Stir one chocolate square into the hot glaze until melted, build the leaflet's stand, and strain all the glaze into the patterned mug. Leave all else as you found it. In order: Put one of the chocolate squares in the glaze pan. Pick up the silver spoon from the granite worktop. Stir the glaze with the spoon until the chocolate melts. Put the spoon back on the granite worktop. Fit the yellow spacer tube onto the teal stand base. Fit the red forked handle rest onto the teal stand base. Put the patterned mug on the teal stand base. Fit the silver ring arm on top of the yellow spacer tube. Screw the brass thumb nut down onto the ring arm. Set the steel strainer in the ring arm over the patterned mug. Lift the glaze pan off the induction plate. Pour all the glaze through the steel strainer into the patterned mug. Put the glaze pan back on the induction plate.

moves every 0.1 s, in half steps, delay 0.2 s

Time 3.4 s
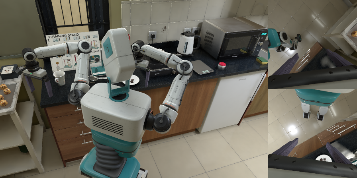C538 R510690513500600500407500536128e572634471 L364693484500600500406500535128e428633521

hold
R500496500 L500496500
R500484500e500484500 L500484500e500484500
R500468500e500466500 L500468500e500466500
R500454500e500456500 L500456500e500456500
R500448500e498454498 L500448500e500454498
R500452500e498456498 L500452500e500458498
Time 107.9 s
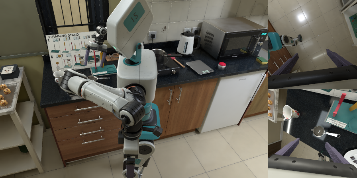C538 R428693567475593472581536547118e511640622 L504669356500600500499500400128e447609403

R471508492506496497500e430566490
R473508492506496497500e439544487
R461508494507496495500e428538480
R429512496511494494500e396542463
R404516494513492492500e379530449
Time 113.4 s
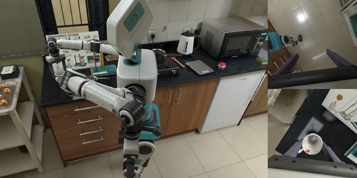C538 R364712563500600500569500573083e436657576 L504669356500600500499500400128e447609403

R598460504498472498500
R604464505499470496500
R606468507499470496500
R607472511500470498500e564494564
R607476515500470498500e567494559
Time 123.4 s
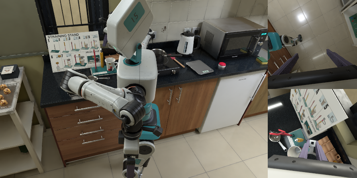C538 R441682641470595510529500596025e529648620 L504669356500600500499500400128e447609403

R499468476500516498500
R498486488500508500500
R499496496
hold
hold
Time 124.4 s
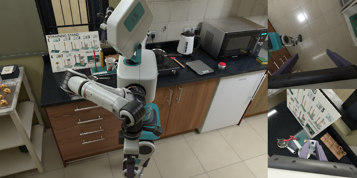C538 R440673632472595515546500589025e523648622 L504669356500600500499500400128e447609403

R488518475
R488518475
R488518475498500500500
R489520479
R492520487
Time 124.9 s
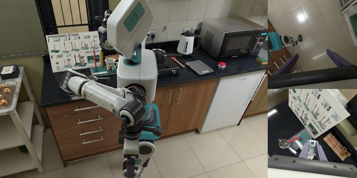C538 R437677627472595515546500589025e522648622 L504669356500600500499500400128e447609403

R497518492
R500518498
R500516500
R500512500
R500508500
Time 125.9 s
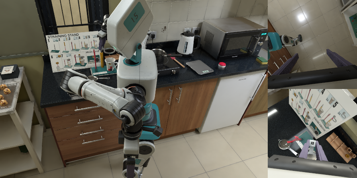C538 R435684624472595514546500589025e524647622 L504669356500600500499500400128e447609403

hold
hold
hold
R502502500
R502504500
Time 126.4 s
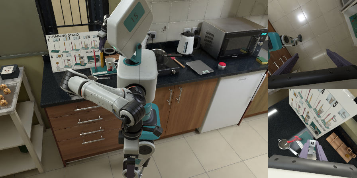C538 R436684624472595514546500589025e524647621 L504669356500600500499500400128e447609403

R500506500
R500508500
R500508498
R502506498
hold
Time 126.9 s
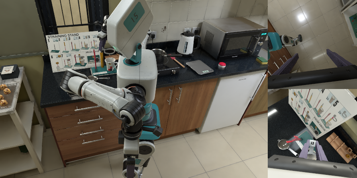C538 R436686624472595514546500589025e525647621 L504669356500600500499500400128e447609403

R502500498500500498500
hold
hold
R502502498
R502506498
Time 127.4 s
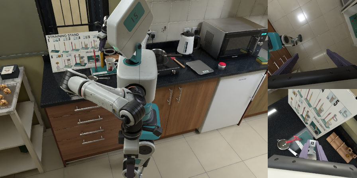C538 R436686624472595514546500589025e525647621 L504669356500600500499500400128e447609403

R502512498
R500516498
R500516498
R500516498
R500512498
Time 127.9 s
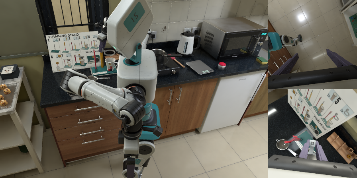C538 R436690624472595514546500589025e526647621 L504669356500600500499500400128e447609403

R500508498500500500519
hold
hold
hold
hold
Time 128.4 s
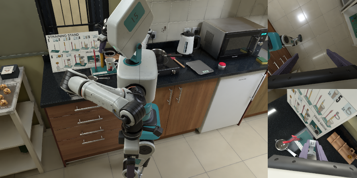C538 R436691624472595514546500589036e527646621 L504669356500600500499500400128e447609403

R500500502
hold
hold
hold
R500486500
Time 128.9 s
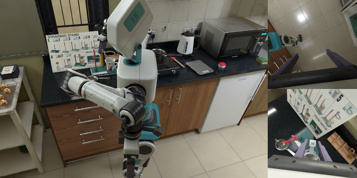C538 R435692624472595514546500589044e527646621 L504669356500600500499500400128e447609403

R500470500500498500497e490508503
R502452500502490498500e477510505
R505440503503478493500
R514452514506458489500
R524476529510442486500
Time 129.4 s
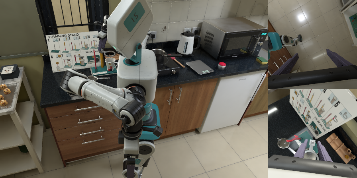C538 R436684624473595514541499591041e524648622 L504669356500600500499500400128e447609403

R541508549510438486500
R554532565510438486500
R561544572510438486500e551498487
R563550574508438487500e541502488
R562554576508436487500
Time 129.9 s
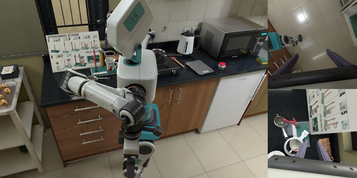C538 R448685638479598508481488597041e530647620 L504669356500600500499500400128e447609403

R564554576510432486500
R564552576510430486500
R563552574508428487500
R561554574504428487500
R561554574503428490500e489508506
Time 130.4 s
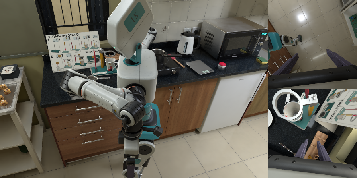C538 R465699659488599504425488565041e537646618 L504669356500600500499500400128e447609403

R561552574503428490500e481510509
R561552574503428490500e475512510
R559550572503430490500
R554546567503436490500
R542534551503450492500
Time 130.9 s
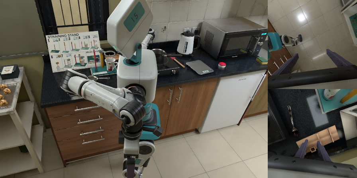C538 R481713677495600500401495511041e533648619 L504669356500600500499500400128e447609403

R525522533501468496500
R510510517502484498500
hold
hold
hold
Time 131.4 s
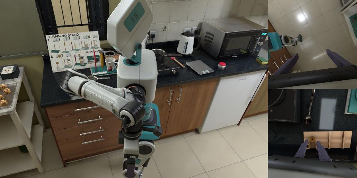C538 R489720687500600499403500478041e525650622 L504669356500600500499500400128e447609403

hold
hold
hold
R500508498500500500496
R501518496
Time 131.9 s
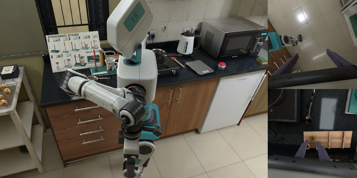C538 R489719687500600500402500478041e525650622 L504669356500600500499500400128e447609403

R503532495500502500500
R501540496
R501538496
R500530498
R500520500
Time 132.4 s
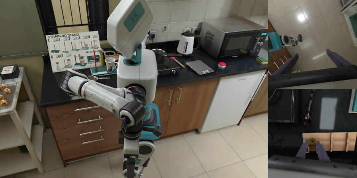C538 R489727686500600500402500479037e526650621 L504669356500600500499500400128e447609403

R500510500
R500504500
hold
hold
R500500500500500500492
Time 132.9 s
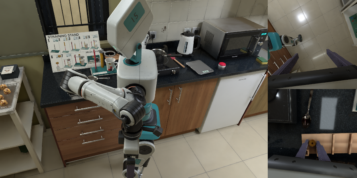C538 R490731686500600500402500479037e525651621 L504669356500600500499500400128e447609403

hold
hold
R500500500500500500492
hold
hold
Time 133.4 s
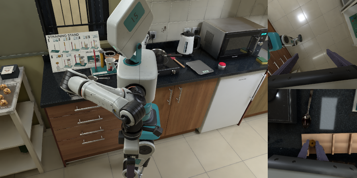C538 R490731686500600500402500479028e525651621 L504669356500600500499500400128e447609403

hold
R500500500500500500492
hold
hold
R497488496500498500500
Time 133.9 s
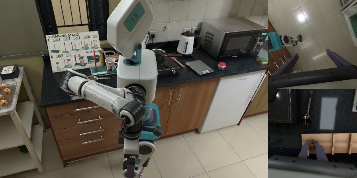C538 R489731686500600500402500479028e525651621 L504669356500600500499500400128e447609403

R491474491500496500500
R478456475500490500500
R462444459500484500500e523494493
R450440445500478500500e518494495
R440442436498472500500e510496497
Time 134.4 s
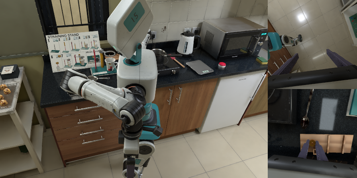C538 R486724682500600500404500473028e528649621 L504669356500600500499500400128e447609403

R436444433498470500500
R435444431498472500500
R435444431498472500500
R436444433498472500500
R436444433498472500500
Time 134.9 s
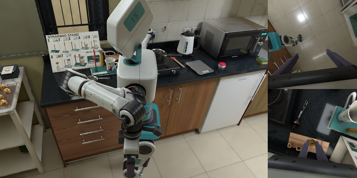C538 R467706663500600501415500447028e529648620 L504669356500600500499500400128e447609403

R435444431498472500500
R435444431500472500500
R440448436500472500500
R457464456498480500500
R476480475498490500500
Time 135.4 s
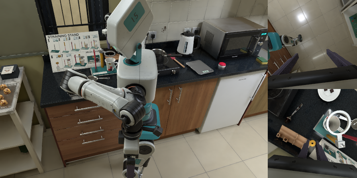C538 R451692646500600501431501428028e520649622 L504669356500600500499500400128e447609403

R486488486500494500500
R488488486500494500500
R486488486500494500500
R486488486500494500500
R486488486500494500500e486492500 Le502500500
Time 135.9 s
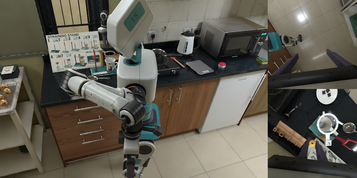C538 R445687639500600500438500422028e512650623 L504669356500600500499500400128e447609403

R486488486500494500500e490488497
R486488484498494500500e486490498
R486486484498494500500e490486499 Le498500500
R486488486500494500500e492484499 Le500504500
R486486486500494500500e493482497
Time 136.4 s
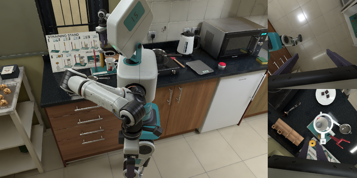C538 R441683635500600500442500418028e508649623 L504669356500600500499500400128e447609403

R483484482500492500500e492476497
R483486482500492500500e495472497
R484488484500494500500
R484486486500494502500
R486486486500494502500
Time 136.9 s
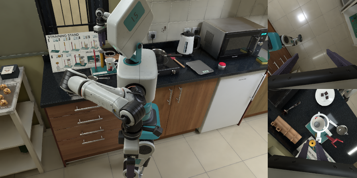C538 R438680631501600500447500415028e506643623 L504669356500600500499500400128e447609403

R486488486498494500500
R483486482498492500500
R481482481500492502500
R488488488
R495496495500498500500
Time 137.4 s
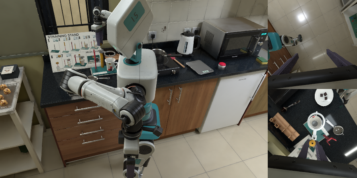C538 R433676627500600500453500412028e505633621 L504669356500600500499500400128e447609403

R500500500
hold
hold
hold
R502504500
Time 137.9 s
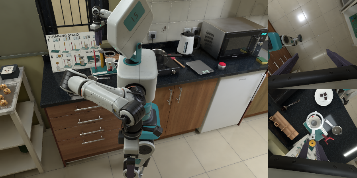C538 R432675626500600500455500411028e504630620 L504669356500600500499500400128e447609403

R506508497e508500499
R512514496e512508502
R515516494500498500500e515514504
R513518494e513514504
R510518497500498500500e511514505
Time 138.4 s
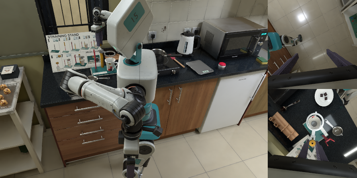C538 R434678625500600500455500411028e507632620 L504669356500600500499500400128e447609403

R504512499e506502501
R502508500e504492497
hold
R500500500
hold
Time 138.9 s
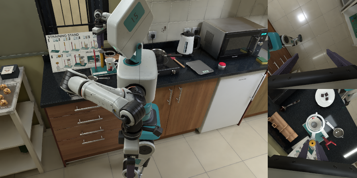C538 R436681624500600500456500410028e508633621 L504669356500600500499500400128e447609403

hold
R500502500
R500504500e502490498
R500506500e503482495
R500508500e503486495
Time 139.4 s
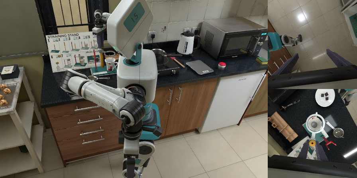C538 R436682624500600500456500410028e509633621 L504669356500600500499500400128e447609403

R500512500
R500512500
R500508500
R500504500
hold
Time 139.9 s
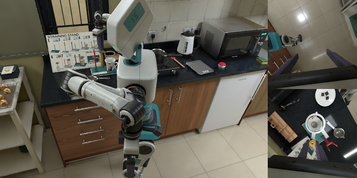C538 R436684624500600500456500410028e510631620 L504669356500600500499500400128e447609403

hold
R500504502500522500490
R500504502500548500500
R500504502500574500500
R500504500500596500500
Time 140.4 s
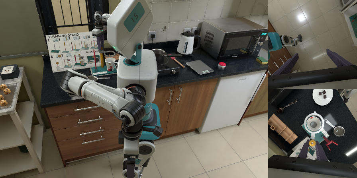C538 R436684624500600500446500416028e510631620 L504669356500600500499500400128e447609403

R500504500500606500500
R500504500500606500500
R500504500500606500500
R500504500500608500500e500466486
R498504500500608500500
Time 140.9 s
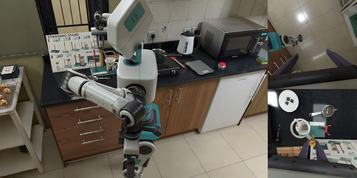C538 R436684624500600500400500491028e510625618 L504669356500600500499500400128e447609403

R498504500500606500500
R498504500500606500500
R498504500500606500500
R498504500500606500500
R498504500500606500500
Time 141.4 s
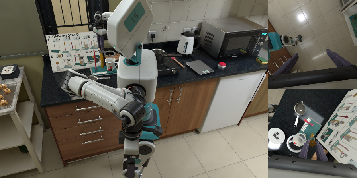C538 R436684624500600500439500580028e510617614 L504669356500600500499500400128e447609403

R498504500500606500500
R498504500500606500500e490460473
R496504503500606500500
R496504503500606500500
R496504503500606500500
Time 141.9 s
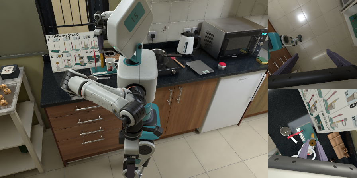C538 R436684624500600500535500594028e509608608 L504669356500600500499500400128e447609403

R498504502500606500500e491482483
R498504502502606500500e500498498
R498504502502606500500e501504504
R498504502500604500500e498500500
R498504502500604500500e498498498
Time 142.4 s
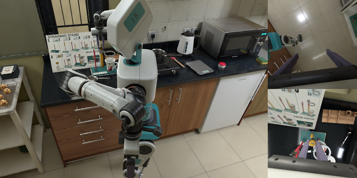C538 R436684624500600500599500511028e506602603 L504669356500600500499500400128e447609403

R498504502500606500500e500502502
R498504502500606500500e501504504
R498504502500606500500e498502500
R500504502500602500500e498500500
R500504502500584500500
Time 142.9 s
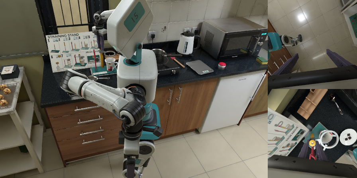C538 R436685624500600500570500429028e506601603 L504669356500600500499500400128e447609403

R500504502500560500500
R500504502500532500500
hold
hold
R500504502500500500512
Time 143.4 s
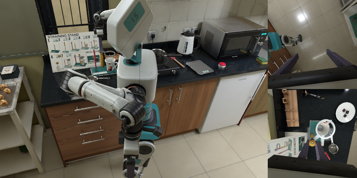C538 R436685624500600500520500402028e505599601 L504669355500600500499500400128e447609403

hold
hold
hold
R500500500500494500500
R500498500500476500500
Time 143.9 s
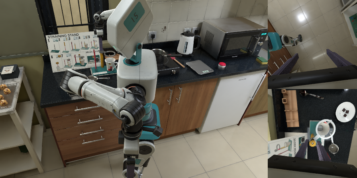C538 R436685624500600500519500402040e505599601 L504669356500600500499500400128e447609403

R500498500500454500500
R500500500500426500500e514528526
R500502500500404500500
R500500500500396500500
R500500500500396500500
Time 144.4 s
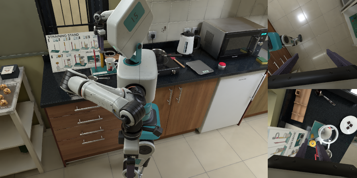C538 R436685624500600500560500420040e507603605 L504669356500600500499500400128e447609403

R500500500500396500500
R500500500500394500500
R500500500500394500500
R500500500500394500500
R500502500500394500500
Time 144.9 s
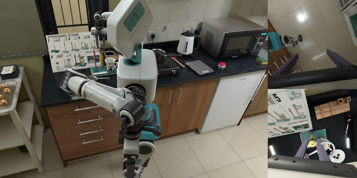C538 R436685624500600500600500507040e510612612 L504669356500600500499500400128e447609403

R500500500500394500500
R500500500500394500500
R500500500500396500500
R500500500500396500500
R500500500500394500500
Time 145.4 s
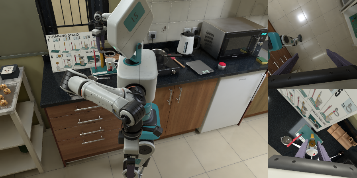C538 R436685624500600500547500588040e510621616 L504669356500600500499500400128e447609403

R500502500500394500500
R500500500500394500500
R500500500500394500500
R500500500500394500500
R500500500500394500500e498502500
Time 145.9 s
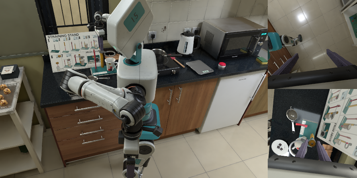C538 R436685624500600500451500587040e510629619 L504669356500600500499500400128e447609403

R500500500500394500500
R500500500500394500500
R500502500500394500500e500494498
R500500500500396498500
R500498500500398500500
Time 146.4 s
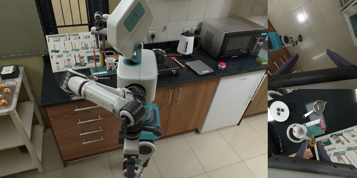C538 R436685624499600500400499505040e509632621 L504669356500600500499500400128e447609403

R500500500500416500500e500504502
R502502500500440500500e503482495
R502500500500468500500
R500500500
hold
